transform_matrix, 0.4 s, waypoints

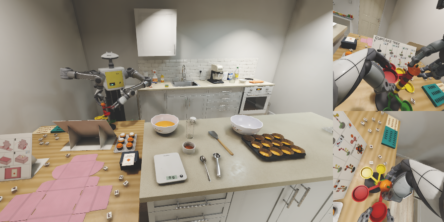R 608 -279 288, 34 29 -90, -69 -58 -44, 37, tips 14 24 134, 26 76 135, 6 77 135, -11 43 71. L 656 -199 252, -39 -72 -57, -88 47 0, 49, tips 13 -16 134, 26 -81 135, 7 -83 135, -11 -47 60. Base. Camera 2029 -486 779, -75 51 -41, 57 82 -1
right matrix: 0.643 -0.687 0.339 0.608 -0.766 -0.576 0.286 -0.279 -0.001 -0.443 -0.896 0.288; gripper: 0.037; thumb: 0.014 0.024 0.134; index: 0.026 0.076 0.135; middle: 0.006 0.077 0.135; ring: -0.011 0.043 0.071
left matrix: -0.273 -0.881 -0.385 0.656 -0.506 0.472 -0.722 -0.199 0.818 -0.002 -0.575 0.252; gripper: 0.049; thumb: 0.013 -0.016 0.134; index: 0.026 -0.081 0.135; middle: 0.007 -0.083 0.135; ring: -0.011 -0.047 0.060
base: 0.000 0.000 0.000

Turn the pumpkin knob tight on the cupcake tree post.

right matrix: 0.642 -0.687 0.339 0.608 -0.766 -0.575 0.286 -0.279 -0.001 -0.443 -0.896 0.288; gripper: 0.019; thumb: 0.015 0.037 0.131; index: 0.025 0.070 0.135; middle: 0.006 0.071 0.134; ring: -0.011 0.043 0.068
left matrix: -0.272 -0.881 -0.387 0.655 -0.507 0.473 -0.720 -0.199 0.818 0.000 -0.576 0.252; gripper: 0.034; thumb: 0.013 -0.029 0.132; index: 0.025 -0.076 0.135; middle: 0.007 -0.075 0.133; ring: -0.011 -0.046 0.061
